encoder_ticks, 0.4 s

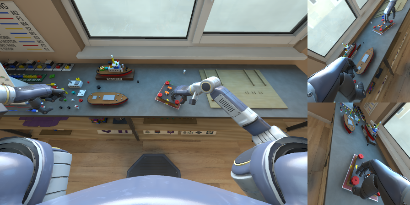R joints 60 55 -88 95 69 -61 -25, 482 -155 61, 0 -1 -100, 58 82 -1, 36, tips 14 21 124, 24 73 126, 6 72 125, -9 40 63, -21 38 57. L joints 102 64 -59 106 91 -94 -31, 344 420 232, 0 -1 -100, -88 48 0, 21, tips 17 -22 107, 17 -72 108, 6 -43 74, -10 -40 66, -21 -39 60. Torso joints 566. Base. Head 0 57. Camera 102 0 633, 54 0 -84, 0 -100 0
2726,2673,1050,3129,2838,1357,1767,36,14,21,124,24,73,126,6,72,125,-9,40,63,-21,38,57,3211,2773,1376,3256,3088,982,1694,21,17,-22,107,17,-72,108,6,-43,74,-10,-40,66,-21,-39,60,566,0,0,2048,2048,2700

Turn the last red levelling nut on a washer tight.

2630,2723,1108,2968,3083,1228,1337,37,15,22,124,24,73,126,7,73,125,-9,40,65,-21,38,58,3212,2773,1377,3257,3089,981,1694,21,17,-22,107,17,-72,108,6,-43,75,-10,-41,67,-21,-38,59,566,0,0,2048,2048,2700
